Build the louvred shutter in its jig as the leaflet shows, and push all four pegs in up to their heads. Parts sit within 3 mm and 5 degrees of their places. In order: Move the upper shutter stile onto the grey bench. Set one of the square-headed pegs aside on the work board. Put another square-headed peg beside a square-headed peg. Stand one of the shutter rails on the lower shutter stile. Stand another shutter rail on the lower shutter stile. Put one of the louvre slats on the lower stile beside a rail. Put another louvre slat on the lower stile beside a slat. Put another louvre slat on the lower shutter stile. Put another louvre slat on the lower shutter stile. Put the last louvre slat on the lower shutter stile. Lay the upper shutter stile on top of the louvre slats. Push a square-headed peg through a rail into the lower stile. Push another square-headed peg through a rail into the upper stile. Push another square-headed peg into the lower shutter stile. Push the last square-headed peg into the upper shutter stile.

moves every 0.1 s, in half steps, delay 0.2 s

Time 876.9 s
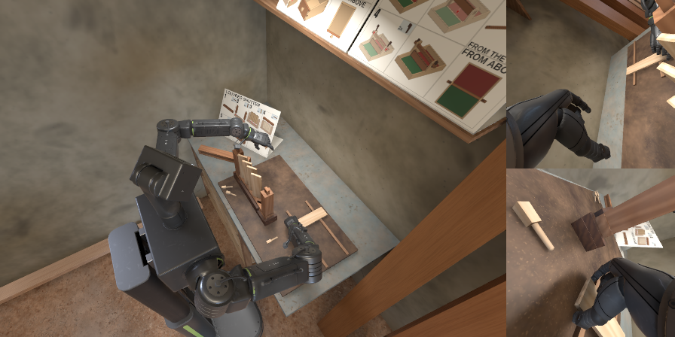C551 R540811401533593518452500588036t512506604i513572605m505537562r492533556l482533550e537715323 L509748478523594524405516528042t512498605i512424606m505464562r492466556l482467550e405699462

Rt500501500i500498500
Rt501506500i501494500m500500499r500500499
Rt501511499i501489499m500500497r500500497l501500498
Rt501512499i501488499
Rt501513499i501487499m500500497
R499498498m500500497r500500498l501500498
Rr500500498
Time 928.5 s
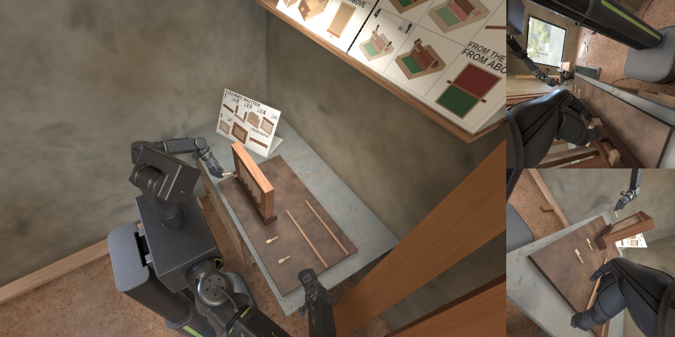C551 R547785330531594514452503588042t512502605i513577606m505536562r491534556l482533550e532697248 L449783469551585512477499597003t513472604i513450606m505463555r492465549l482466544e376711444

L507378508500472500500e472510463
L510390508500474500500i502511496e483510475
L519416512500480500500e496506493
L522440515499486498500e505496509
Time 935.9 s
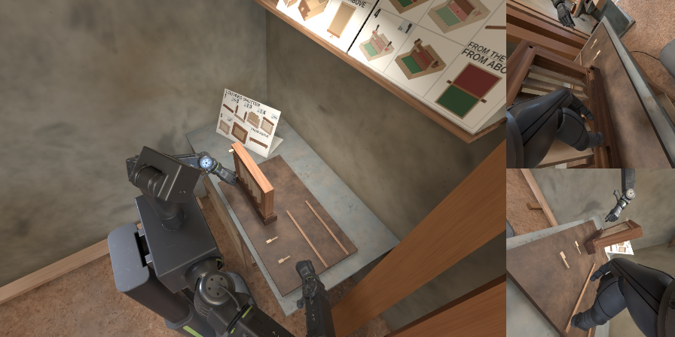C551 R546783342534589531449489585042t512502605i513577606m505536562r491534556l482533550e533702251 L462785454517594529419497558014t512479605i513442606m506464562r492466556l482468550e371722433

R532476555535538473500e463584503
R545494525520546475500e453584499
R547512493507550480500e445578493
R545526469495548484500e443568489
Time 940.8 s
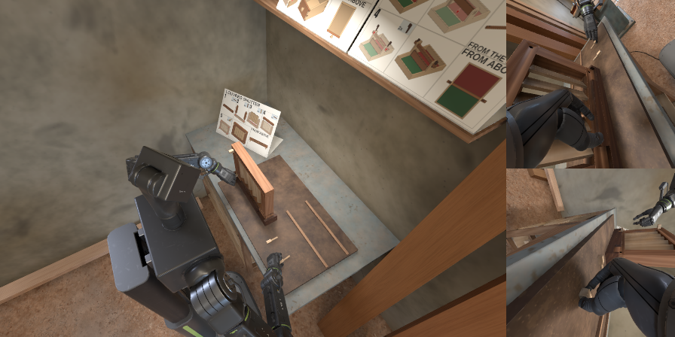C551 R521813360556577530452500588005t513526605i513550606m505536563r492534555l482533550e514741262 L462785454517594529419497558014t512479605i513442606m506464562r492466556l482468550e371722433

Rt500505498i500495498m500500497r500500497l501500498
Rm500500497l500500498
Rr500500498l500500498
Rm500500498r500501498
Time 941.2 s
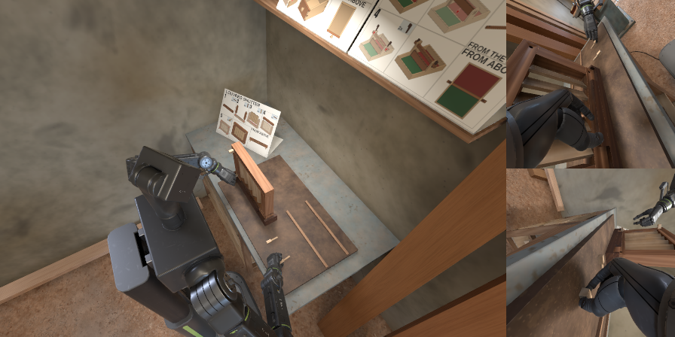C551 R521813360556577530452500588004t513526604i513549605m505537559r492534553l483533548e514741262 L462785454517594529419497558014t512479605i513442606m506464562r492466556l482468550e371722433

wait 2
Rm500500499l500501499
hold
R499496498
R497480502
R492462507
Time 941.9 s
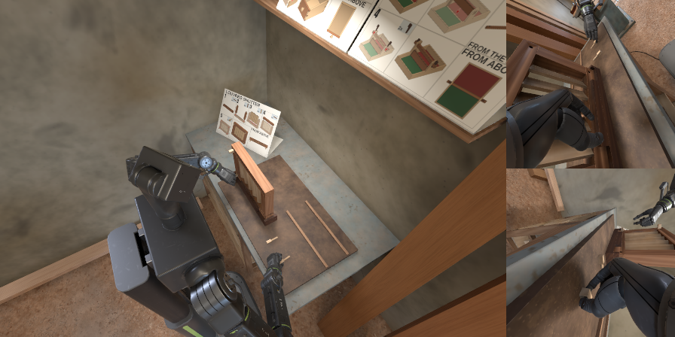C551 R521813360556577530452500588004t513526604i513549605m505537556r492534550l482534546e514741262 L462785454517594529419497558014t512479605i513442606m506464562r492466556l482468550e371722433

R475458529
R455464554
R437474578e498534564
R426480592e489542580
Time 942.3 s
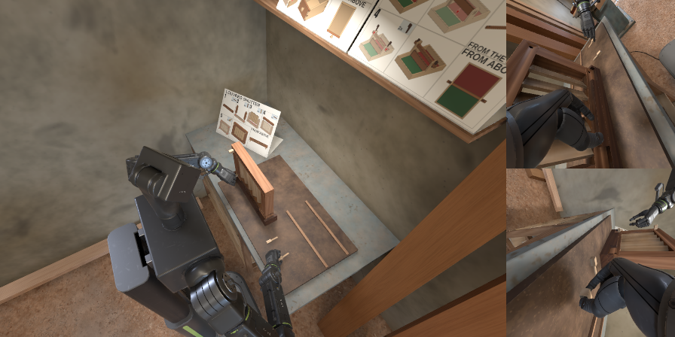C551 R519807363556577530453500588004t513526604i513549605m505537556r492535550l482534546e515740263 L462785454517594529419497558014t512479605i513442606m506464562r492466556l482468550e371722433

R420484597e479546591
R421486599t501506499e470546596
R420488597t501507499i501493498r500501499l500500499e462544598
R420488597t501508498i501492497m500500499r500501498e459538600
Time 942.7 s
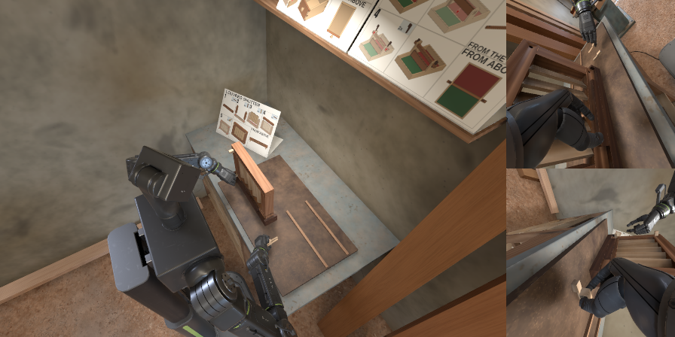C551 R506804380557577530453501588004t513526604i513549605m505537556r492535550l482534546e514747276 L462785454517594529419497558014t512479605i513442606m506464562r492466556l482468550e371721433

R425486594t501509497i502491497m500500498l500501498
R435488587t501511497i502490497m500500498r500501498
R458490571t501512496i502489496m500500498
R481492555t501511497m500501498
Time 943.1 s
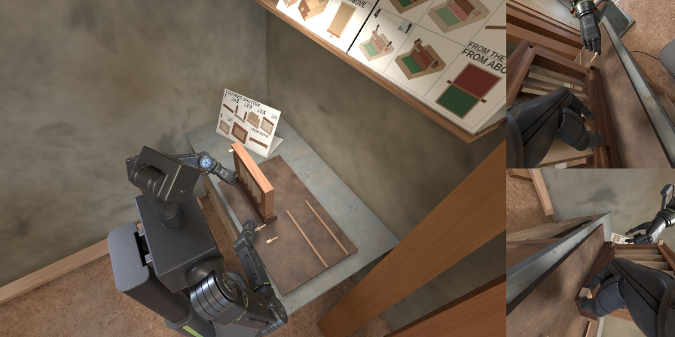C551 R493802398557577530453501588003t513527604i514549605m505537555r492535549l482534544e507754294 L462785454517594529419497558014t512479605i513442606m506464562r492466556l482468550e371722433

R498494532l500500499
R501496513t501509498i501490497
Rt501506498i501494498
Rt501504499i501495499m500500501r500499501l501500501 L498498497
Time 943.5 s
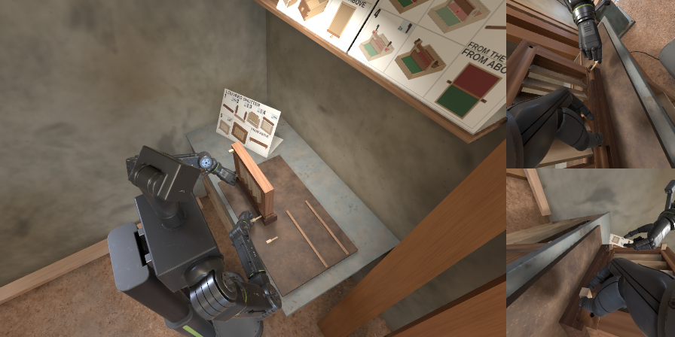C551 R489801407557577530453501588004t513527604i514549605m505538553r492536548l482535543e503756305 L462785454517594529419497558014t512479605i513442606m506464562r492466556l482468550e371722433

Rm500499502
Ri500495498m500499503r500499502l500499502
R499500498503504501500
R499500498505508501500
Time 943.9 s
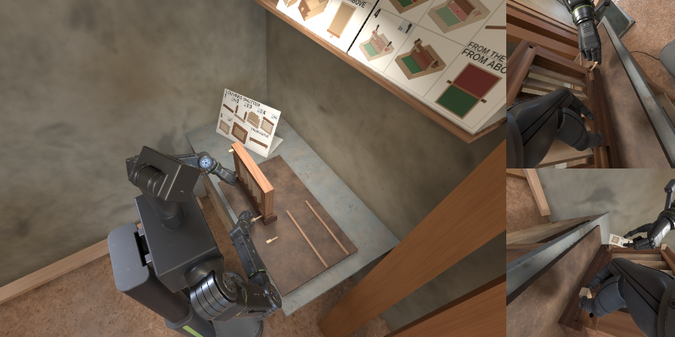C551 R489801408556577530452501588004t513526604i514549606m505537554r492535548l482535544e503755306 L462785454517594529419497558014t512479605i513442606m506464562r492466556l482468550e371722432

R499500498505510501500
R500500500504510500500
R503500501504506500500
R506498503
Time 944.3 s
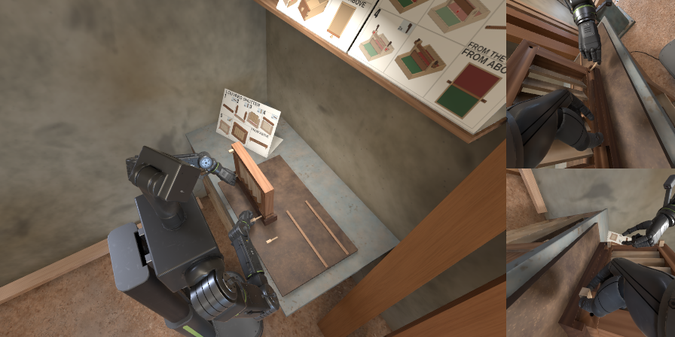C551 R490801408557577529456498590004t513526604i513549605m505537556r492535550l482534545e501756305 L462785454517594529419497558014t512479605i513442606m506464562r492466556l482468550e371722432

R509498504
R512498505
R512498505
R513498506
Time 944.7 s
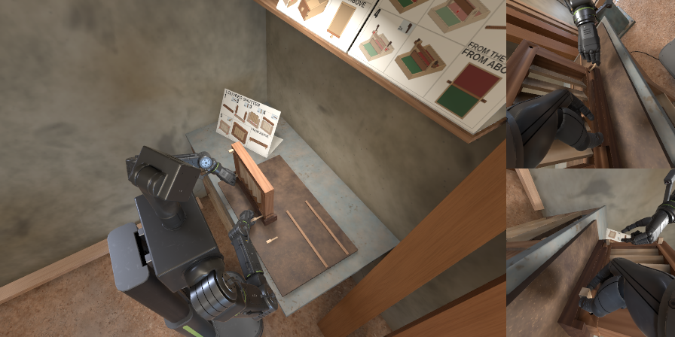C551 R491801409558576529458497591004t513526604i513549605m505537556r492535550l482534545e500757305 L462785454517594529419497558014t512479605i513442606m506464562r492466556l482468550e371722432

R516500507
R521500508
R526498513
R529498513
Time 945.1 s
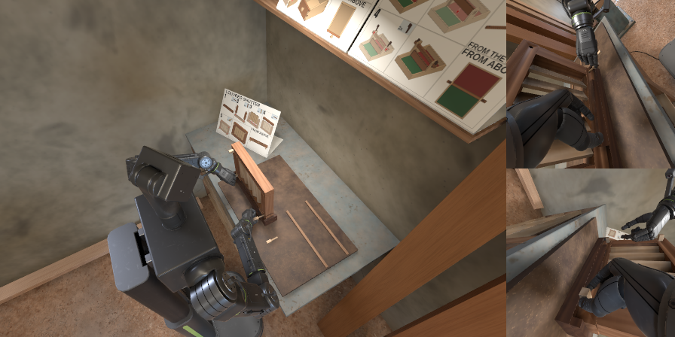C551 R494801410558576529458497591004t513526604i513549605m505537556r492535550l482534545e501756306 L462785454517594529419497558014t512479605i513442606m506464562r492466556l482468550e371722432

R529498513
R525498511
R516498507t500505499
hold
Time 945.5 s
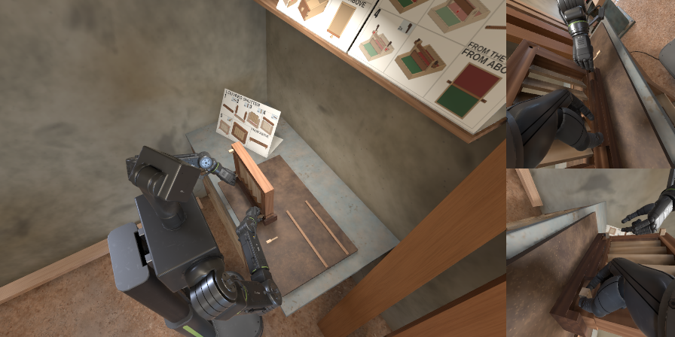C551 R499801413558576529458497591004t513526604i513549605m505537556r492535550l482534545e503755308 L462785454517594529419497558014t512479605i513442606m506464562r492466556l482468550e371722432

hold
R501498497500502500500
hold
hold
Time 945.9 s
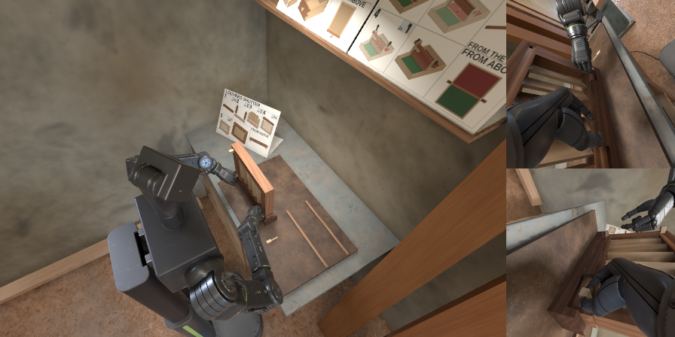C551 R500801414558576529458497591004t513526604i513549605m505537556r492535550l482534545e504754309 L462785454517594529419497558014t512479605i513442606m506464562r492466556l482468550e371722432

Rt499504499i500497499
Rt500501500i500499500
Rt500499500i500501500
Rt500498500i500501500
Rt500498500i500502500
R499500498t500497500i500502500
Rt500496500i499506500m500500501r500500501l500500501
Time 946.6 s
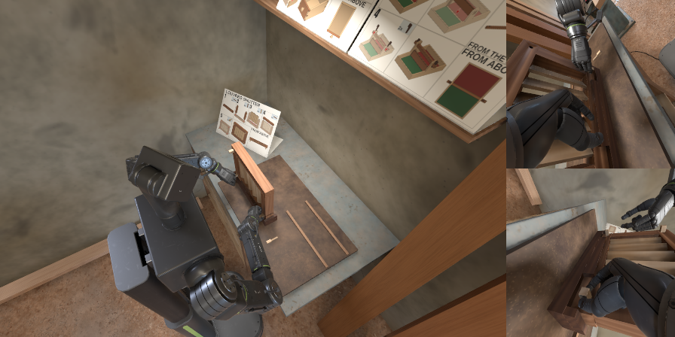C551 R500801414558576529459497591006t513525605i513550605m505537556r492535550l482534545e504754309 L462785454517594529419497558014t512479605i513442606m506464562r492466556l482468550e371722432

Rt500498500m500499503r500499502l500500502
Rm500499503r500499504l500500503
Ri500502500m500499503r500499504
R495498496m500500502l501499503
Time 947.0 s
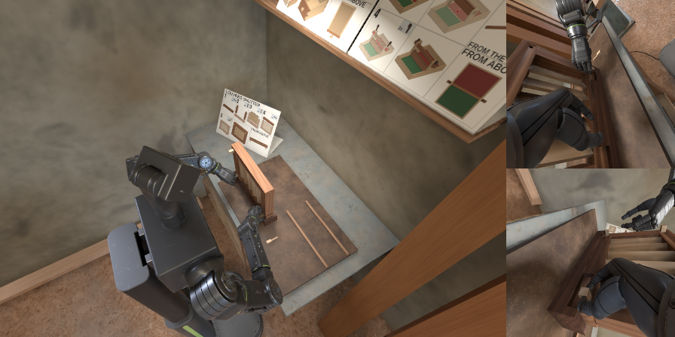C551 R500801414558576529459497591012t513521605i513555605m506537557r492535551l481534546e504754309 L462785454517594529419497558014t512479605i513442606m506464562r492466556l482468550e371722432

R479492484t499500500m500500502r500500502
R467488468499498503500m500500502
R478484443493496508500e521496457
R506486420488494516500m500501501e551480440
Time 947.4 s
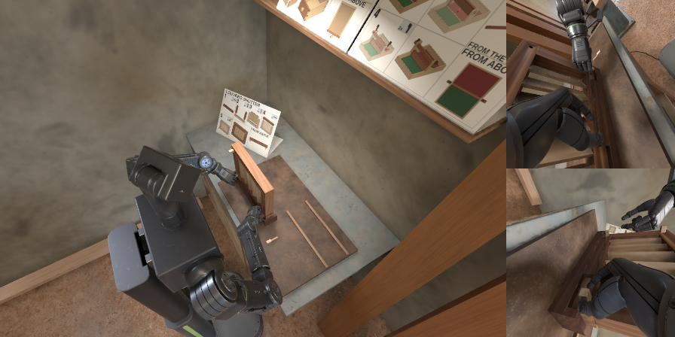C551 R499801413558576529459497591013t513521605i513557605m506536560r492534555l482533549e504755309 L462785454517594529419497558014t512479605i513442606m506464562r492466556l482468550e371722432

R536486407485492522500e574464429
R555490403485492525500e584450426
R560496409483492526500e581444432
R557504418484492523500e568444442
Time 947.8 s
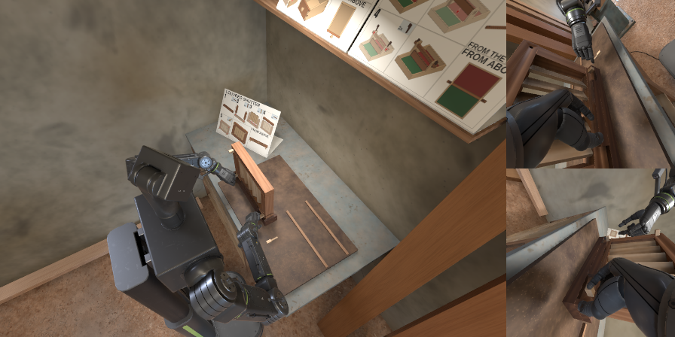C551 R498798401551582527456498590013t512521605i513558605m506536562r492534555l482533550e510752299 L462785454517594529419497558014t512479605i513442606m506464562r492466556l482468550e371721432

R540520442488494516500e542462461
R524532465494498510500
R512528484
R505516493
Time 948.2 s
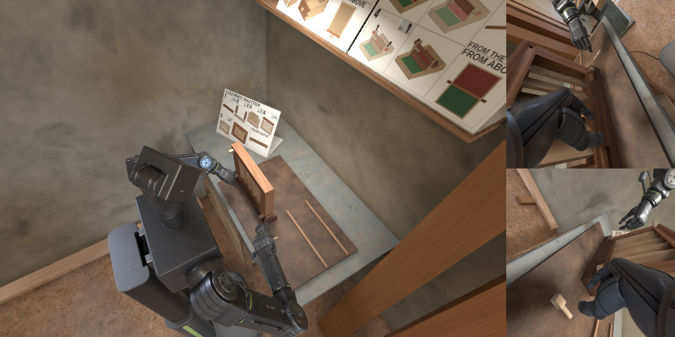C551 R507800386538590521452500588013t512521605i513558605m506537562r492534555l482533550e522743288 L462785454517594529419497558014t512479605i513442606m506464562r492466556l482468550e371721432

R501504495498500501500
hold
hold
R499520498
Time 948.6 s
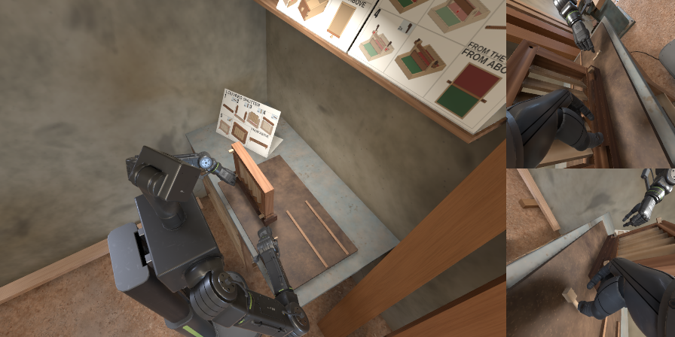C551 R509803385535591520452500588013t512521605i513558605m506537562r492534555l482533550e522743287 L462785454517594529419497558014t512479605i513442606m506464562r492466556l482468550e371721432

R498538497500502500500
R498550497
R498544497
R501530497
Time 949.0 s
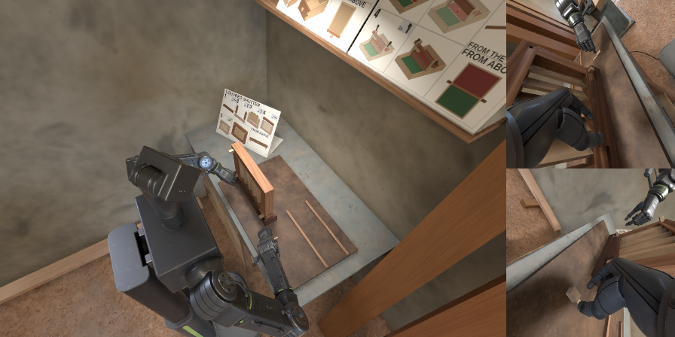C551 R509807384535592519452500588013t512521605i513558605m506537562r492534555l482533550e522744287 L462785454517594529419497558014t512479605i513442606m506464562r492466556l482468550e371721432

hold
R499502498
hold
Rt501500500
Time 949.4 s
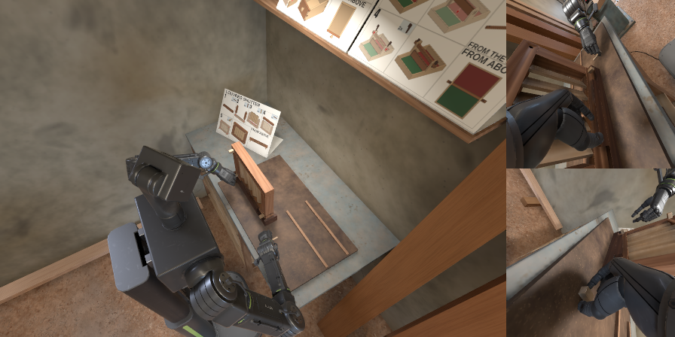C551 R509813384535592519453500588013t512521605i513557605m506537562r492534555l482533550e519746288 L462785454517594529419497558014t512479605i513442606m506464562r492466556l482468550e371721432

Rt501503500i500497500
Rt500506500i500495500
hold
Rt501506500i501494500
R501500497t501505500i501495500
Rt501505500i501494500
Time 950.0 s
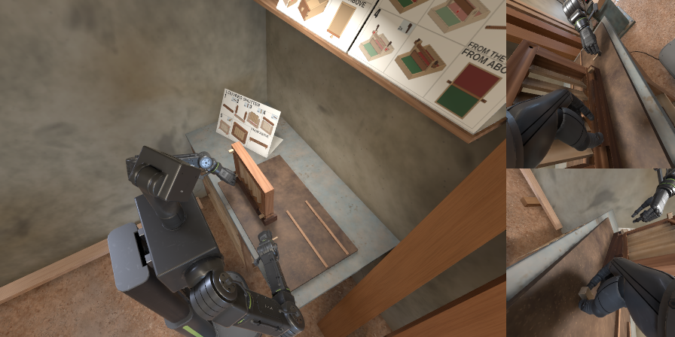C551 R508813384535592519453500588007t512525605i513554605m506537562r492534555l482533550e519746288 L462785454517594529419497558014t512479605i513442606m506464562r492466556l482468550e371721432

Rt500502499i500496499
Rt500506498i501492497r500500499
Rt501510496i502488495m500500497r500500497l500500498
Rt501513496i502487495
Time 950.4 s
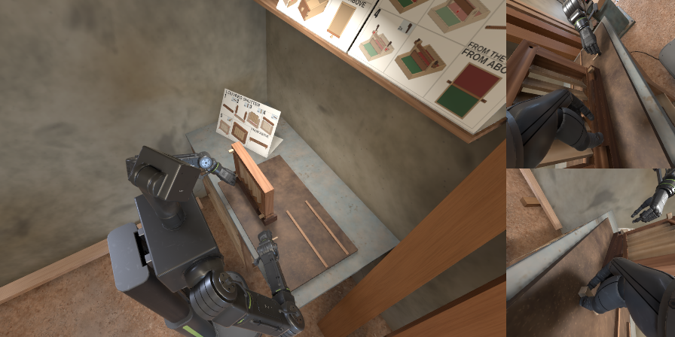C551 R508812384535592519453500588004t513528605i513552606m506537562r492534555l482533550e519746288 L462785454517594529419497558014t512479605i513442606m506464562r492466556l482468550e371721432

Ri502488496l501500498
Rt502511497i502489497m500500497r500500498l501501498
Rt501507498i501493498r500500498
Rt501509497i501492497m500500497r500500498l500500498
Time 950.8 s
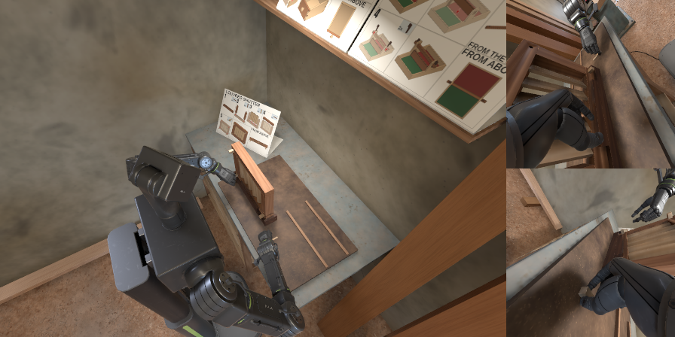C551 R509813384535592519453500588002t512529604i513550605m506537559r492534553l483533547e519746288 L462785454517594529419497558014t512479605i513442606m506464562r492466556l482468550e371721432

Rt501510497i501491497m500500497r500500498l500500498
Rt501509497i501492497r500500498
Rt501507498i501493498m500500498
Rt501509497i501492497m500501499r499501499l500501499
R499496498t501508498i501493498
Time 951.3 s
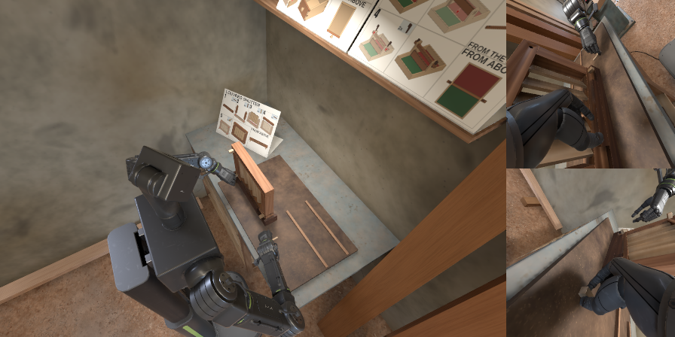C551 R509813384535592519453500588003t512528604i513550605m506537554r492534549l482534544e519746288 L462785454517594529419497558014t512479605i513442606m506464562r492466556l482468550e371721432

R499480498t501506498i501494498
R497460499i501495499m500500501r500501500
R490438506l500500501
R481422516m500499502r500501501
R469408527i501493498r500500501
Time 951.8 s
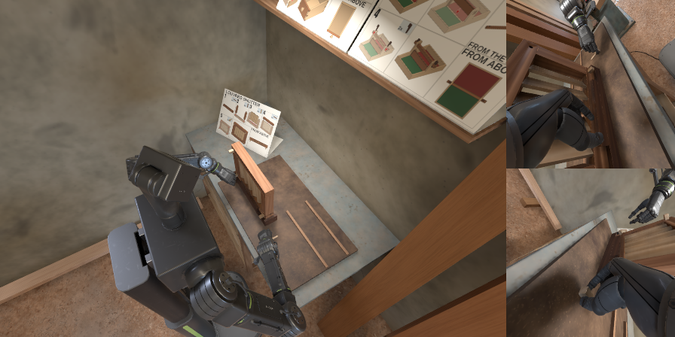C551 R508808385535592519453500588003t513528604i513551605m506538554r492535549l482535544e520745288 L462785454517594529419497558014t512479605i513442606m506464562r492466556l482468550e371721432

R462400534
R459394538t501507498i501491497
R457392537t501508498m500500499r500500499l500500499
R456392540t501509498i501490497m500501498r500501498
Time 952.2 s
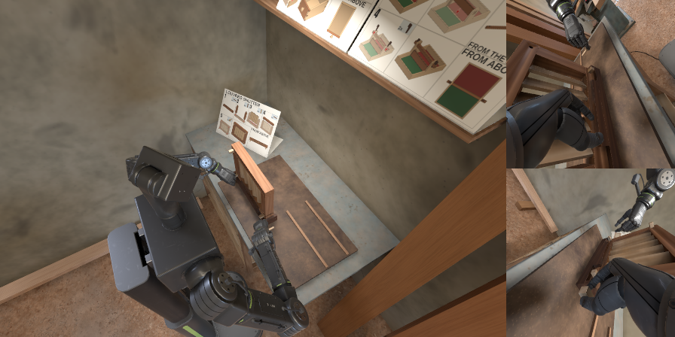C551 R503792390535592519453500588003t513529604i513551606m506537556r492535550l482534545e522743291 L462785454517594529419497558014t512479605i513442606m506464562r492466556l482468550e371721432

R455392538t501511497i502489497e510484573
R456392540t501510497i501490497m500501498l500501499e510478580
R458392539t501506498i501494498l500500499e510472585
R461400537t501505498m500499501r500500501l501500500e518456587
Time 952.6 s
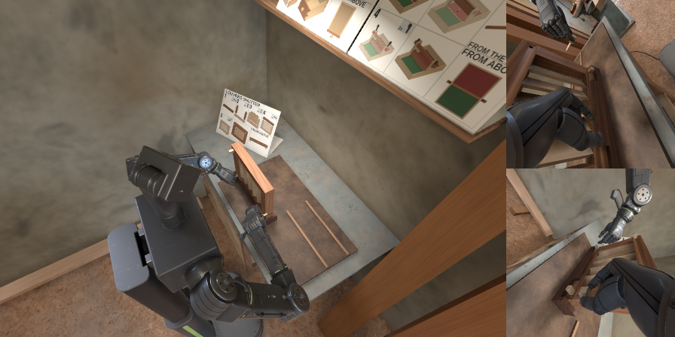C551 R495772397536591519453500588003t513529604i513551606m506538554r492536548l482535544e524742301 L462785454517594529419497558014t512479605i513442606m506464562r492466556l482468550e371721432

R466410534l501499501e528438583
R483430531m499499502e532428567
R499450526i501495499r500499501l500500501e530434547
R507474517e520456526
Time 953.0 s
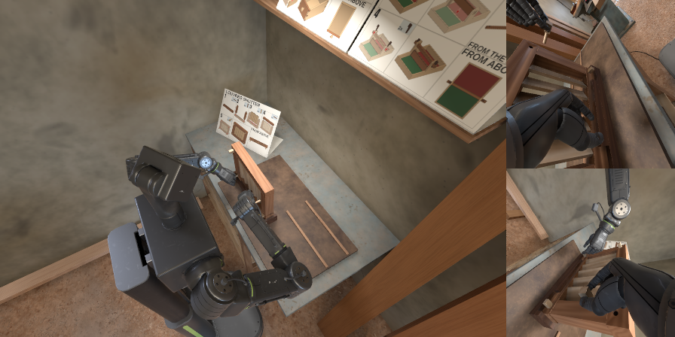C551 R489755405536591519453500588003t513528604i513551605m506537555r492536549l482534544e528734316 L462785454517594529419497558014t512479605i513442606m506464562r492466556l482468550e371722432

R504488507
hold
hold
hold
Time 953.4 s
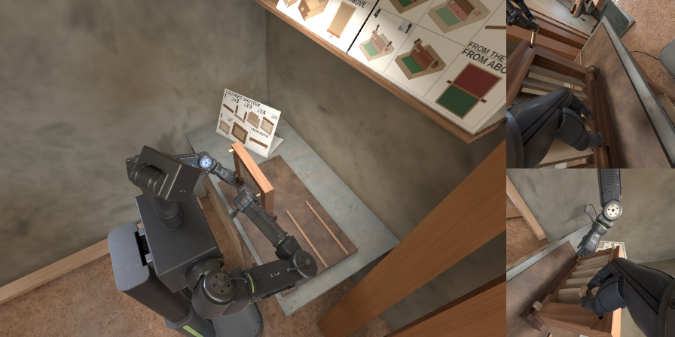C551 R490750408535592519453500588003t513528604i513551606m505537555r492535549l482534545e532725322 L462785454517594529419497558014t512479605i513442606m506464562r492466556l482468550e371722432

R500500496506496499500
R501500495512492500500
R503498494513492499500
R504498495512492500500
R508500498509494499500
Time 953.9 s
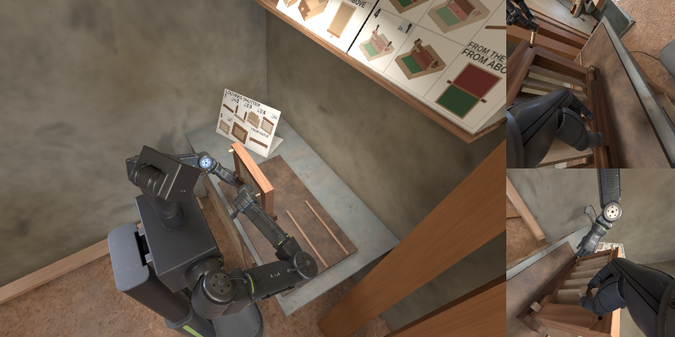C551 R490750408535591523451497587003t513528604i513551606m505537555r492535549l482534545e532726321 L462785454517594529419497558014t512479605i513442606m506464562r492466556l482468550e371722432

R510500501
R511500503
R511498503
R512498505
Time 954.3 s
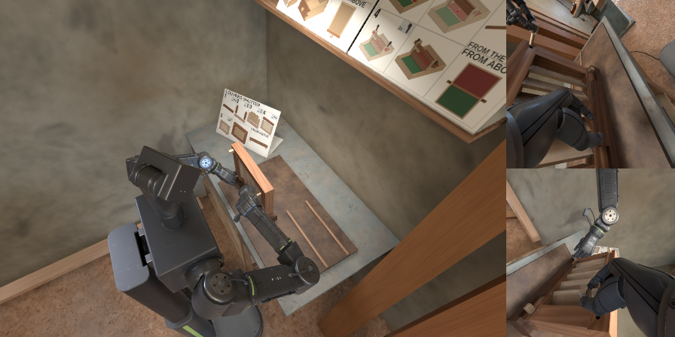C551 R491750408534589529447493585003t513528604i513551606m505537555r492535549l482534545e533726318 L462785454517594529419497558014t512479605i513442606m506464562r492466556l482468550e371722432

R513498506
R516498507
R521498508
R525500511
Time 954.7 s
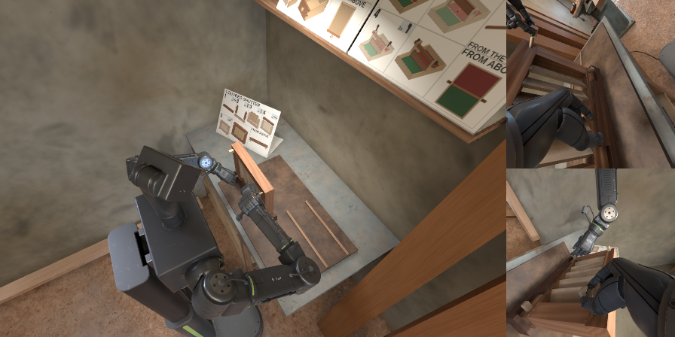C551 R493750409534589529447493585003t513528604i513551606m505537555r492535549l482534545e533726317 L462785454517594529419497558014t512479605i513442606m506464562r492466556l482468550e371722432

R529500513
R527498514
R525498511
R516498507
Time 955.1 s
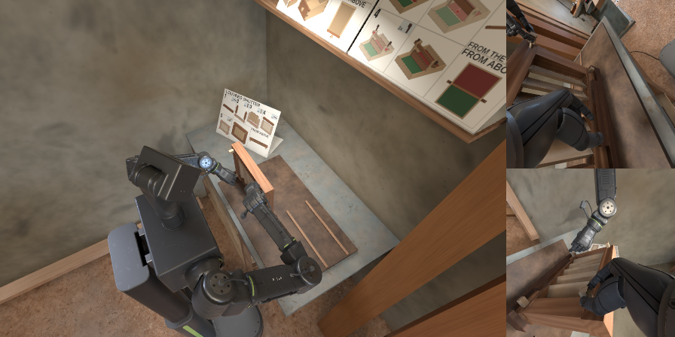C551 R498750412534589529447493585003t513528604i513551606m505537555r492535549l482534545e534724317 L462785454517594529419497558014t512479605i513442606m506464562r492466556l482468550e371722432

R507498500
hold
hold
Rt500502500i500497499
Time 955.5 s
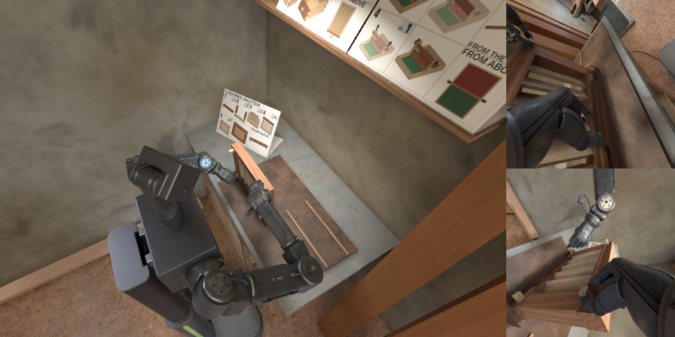C551 R501750414534589529447493585003t513528604i513551606m505537555r492535549l482534545e535723317 L462785454517594529419497558014t512479605i513442606m506464562r492466556l482468550e371722432

Rt500499500i500499500
Ri500501500
Rt500499500i500502500
Rt500498500i500503500
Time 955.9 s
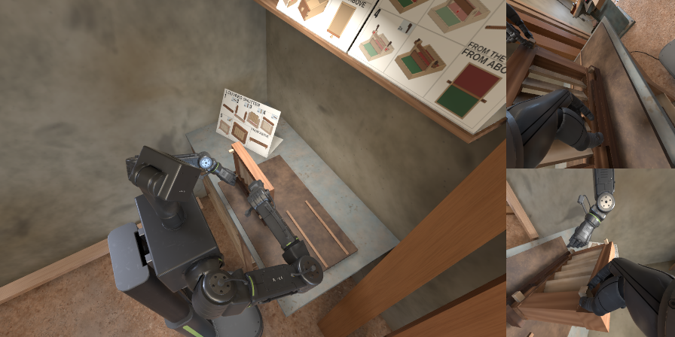C551 R501750414534589529447493585004t513527604i513552606m505537555r492535549l482534545e535723317 L462785454517594529419497558014t512479605i513442606m506464562r492466556l482468550e371722432

Rt500497500i500503500
Rt500495500i500505500m500500502r500500502l500500501
Rm500500504l500500502
Ri499502499m500500504l500499504
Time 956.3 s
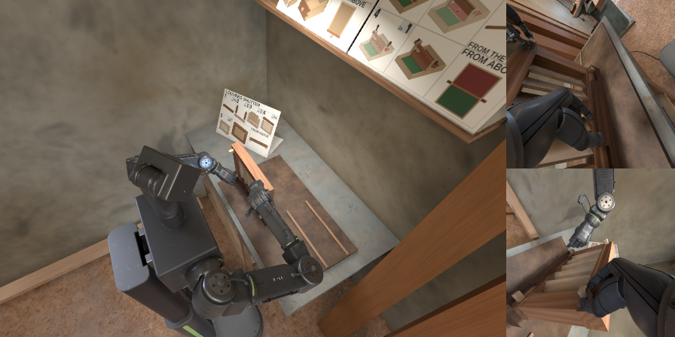C551 R501750414534589529447493585008t513525604i513555606m505537556r492535550l482534545e535723317 L462785454517594529419497558014t512479605i513442606m506464562r492466556l482468550e371722432

Rm500500504r500500502
R487494489 L490494503
R467488475m500500502r500500502l501499502 L474484511
R455476450 L457474521
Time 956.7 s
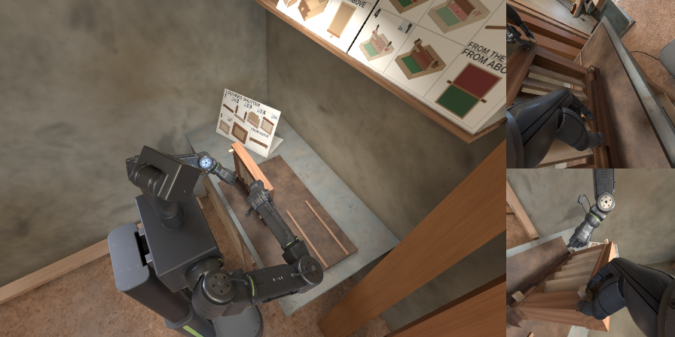C551 R501750414534589529447493585013t513522604i513558605m505537560r492535552l482533549e535723317 L462785454517594529419497558014t512479605i513442606m506464562r492466556l482468550e371722432

R457464426m500500501r500500502 L442468527e470492464
R468452405 L437466530e475510452
R482448397e532468447 L440466528500500500500e480520449
R492452403r500499501e544440449 L447470524e488524456
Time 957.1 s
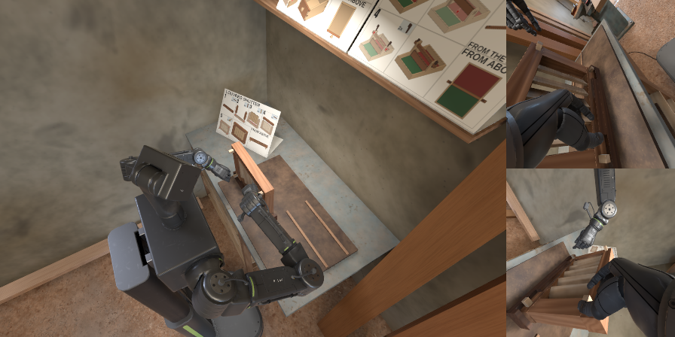C551 R494746405535589530447492585013t513522604i513558605m505536562r492535554l482533550e535724315 L454781459518594529419497558014t512479605i513442606m506464562r492466556l482468550e367719429

R496458414e544426456 L457476521e495526464
R499470438e531442466 L470484515e501524474
R499482466 L483492507
hold
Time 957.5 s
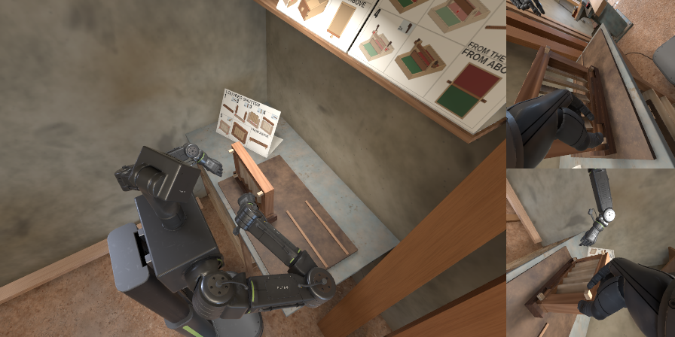C551 R492737388535589530447492585013t513522604i513558605m505536562r492534556l482533550e541716306 L445776463518594529419497558014t512479605i513442606m506464562r492466556l482468550e364723421

hold
hold
hold
hold
hold
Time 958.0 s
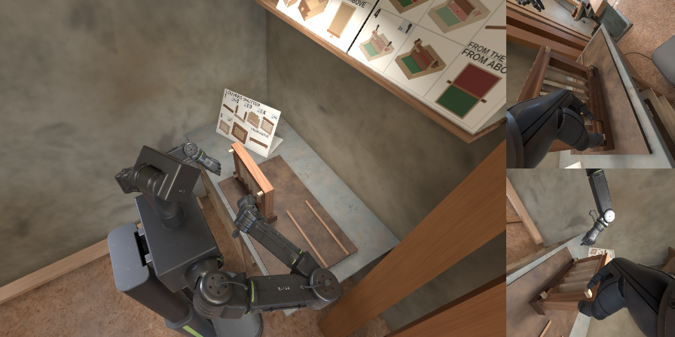C551 R492736386535589529447492585013t513522604i513558605m505536562r492534556l482533550e543712304 L444775464517594529419497558014t512479605i513442606m506464562r492466556l482468550e364725419

L500496496
hold
L500498496
hold
hold
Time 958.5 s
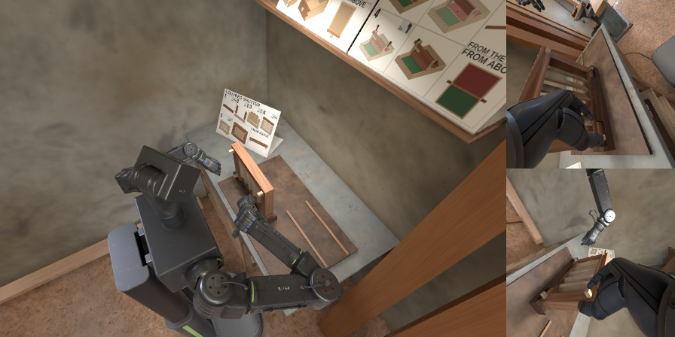C551 R492736386535589529447493585013t513522604i513558605m505536562r492534556l482533550e543712304 L444775464517594529419497558014t512479605i513442606m506464562r492466556l482468550e364725419

hold
hold
hold
hold
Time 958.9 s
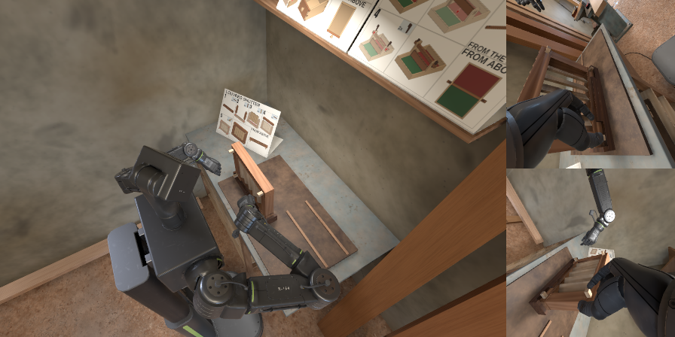C551 R492736386535589529447492585013t513522604i513558605m505536562r492534556l482533550e543712304 L444775464517594529419497558014t512479605i513442606m506464562r492466556l482468550e364725419

hold
hold
